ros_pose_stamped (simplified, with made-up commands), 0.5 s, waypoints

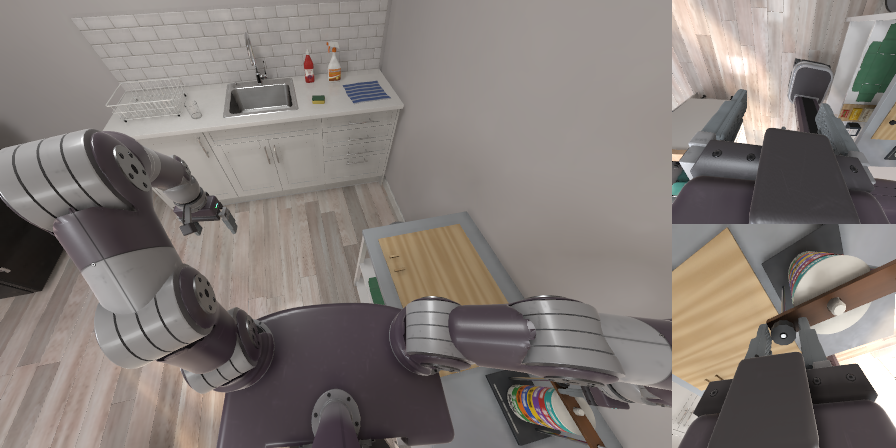R -44 -626 244, 0 0 -100, -99 14 0, 39. L 388 329 432, 0 0 -100, 0 -100 0, 94. Base. Camera 11 -6 995, 55 -3 -83, -6 -100 0
right_pose: {position: {x: -0.0443, y: -0.6264, z: 0.2443}, orientation: {x: -0.655, y: 0.755, z: -0.002, w: 0.000}}
right_gripper: {position: 0.0387}
left_pose: {position: {x: 0.3883, y: 0.3290, z: 0.4323}, orientation: {x: -1.000, y: 0.000, z: 0.001, w: 0.001}}
left_gripper: {position: 0.0940}
base: {forward: 0.0000, left: 0.0000, turn_left: 0.000}

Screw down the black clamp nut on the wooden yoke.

right_pose: {position: {x: -0.0441, y: -0.6258, z: 0.2442}, orientation: {x: -0.950, y: 0.311, z: 0.000, w: -0.001}}
left_pose: {position: {x: 0.3883, y: 0.3289, z: 0.4324}, orientation: {x: -1.000, y: 0.000, z: 0.001, w: 0.000}}
